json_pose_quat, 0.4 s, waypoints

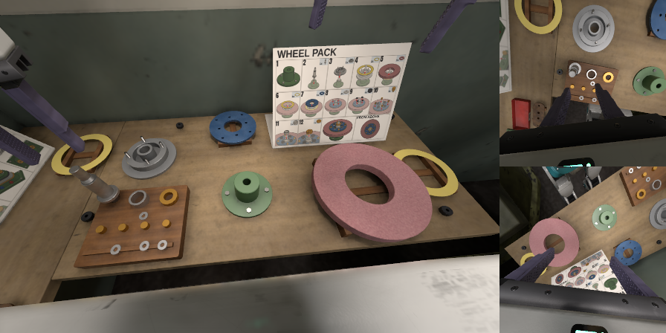R 406 -185 401, 0 0 -100, 64 77 0, 128. L 375 306 251, 0 0 -100, 33 -94 0, 56. Base. Head -5 54. Camera 143 -7 480, 58 -6 -81, -9 -100 0
{"right": {"position": [0.406, -0.185, 0.401], "rotation": [0.001, 0.338, 0.941, 0.001], "gripper": 0.128}, "left": {"position": [0.375, 0.306, 0.251], "rotation": [0.002, 0.986, 0.169, -0.002], "gripper": 0.056}, "base": [0.000, 0.000, 0.000], "head": [-0.095, 0.943]}

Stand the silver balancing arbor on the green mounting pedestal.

{"right": {"position": [0.385, -0.264, 0.343], "rotation": [-0.001, 0.606, 0.796, 0.000]}, "left": {"position": [0.392, 0.338, 0.212], "rotation": [0.001, 0.968, 0.249, 0.001], "gripper": 0.040}, "head": [-0.096, 0.943]}
